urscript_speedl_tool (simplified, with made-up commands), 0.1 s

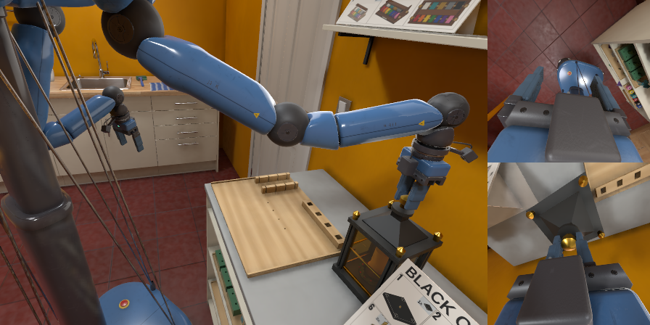R 420 368 527, 0 100 0, -12 0 99, 29. L -447 513 1037, 10 98 18, 86 0 -51, 94. Base. Camera 671, 3 48 88, 100 -6 0

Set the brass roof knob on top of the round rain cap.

right: speedl(in_tool([0.000, 0.000, 0.000, 0.00, 0.00, 0.00]), a=5)
right: rq_move(136)
left: speedl(in_tool([0.000, 0.000, 0.000, 0.00, 0.00, 0.00]), a=5)
left: rq_move(0)
set_base([0.000, 0.000, 0.00])
